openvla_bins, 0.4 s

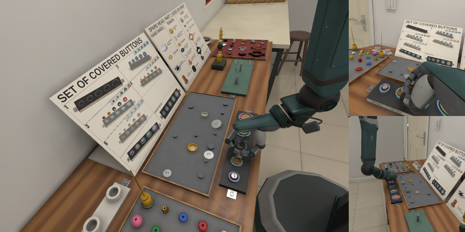R 178 110 493, -24 93 29, -88 -33 35, 0, tips 18 38 106, 20 51 108, 7 43 67. Camera 474, -12 -72 -68

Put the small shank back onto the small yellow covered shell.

126 138 132 123 126 133 0 128 128 128 128 128 128 128 128 128
